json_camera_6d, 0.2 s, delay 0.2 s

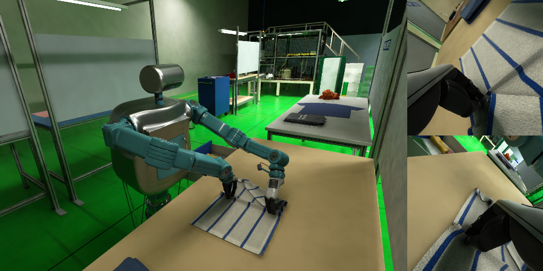R 123 279 1033, 3 94 34, 59 -29 76, 0, tips 16 33 125, 21 49 125, 5 47 125. L 284 316 920, 11 95 27, 46 -30 84, 0, tips 12 -35 124, 21 -49 125, 4 -48 126. Base. Camera 1435, -3 -94 -34
{"right": {"position": [0.123, 0.279, 1.033], "rotation": [-0.810, -0.178, 0.559, 0.586, -0.292, 0.756], "gripper": 0.000, "thumb": [0.016, 0.033, 0.125], "index": [0.021, 0.049, 0.125], "middle": [0.005, 0.047, 0.125]}, "left": {"position": [0.284, 0.316, 0.920], "rotation": [-0.883, -0.030, 0.469, 0.456, -0.295, 0.840], "gripper": 0.000, "thumb": [0.012, -0.035, 0.124], "index": [0.021, -0.049, 0.125], "middle": [0.004, -0.048, 0.126]}, "base": [0.000, 0.000, 0.000]}

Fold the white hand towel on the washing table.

{"right": {"position": [0.123, 0.269, 1.029], "rotation": [-0.811, -0.180, 0.557, 0.585, -0.295, 0.756], "gripper": 0.000, "thumb": [0.020, 0.075, 0.104], "index": [0.018, 0.024, 0.112], "middle": [0.005, 0.036, 0.118]}, "left": {"position": [0.285, 0.306, 0.917], "rotation": [-0.883, -0.031, 0.469, 0.456, -0.298, 0.838], "gripper": 0.000, "thumb": [0.020, -0.073, 0.105], "index": [0.018, -0.025, 0.112], "middle": [0.006, -0.034, 0.117]}, "base": [0.000, 0.000, 0.000]}
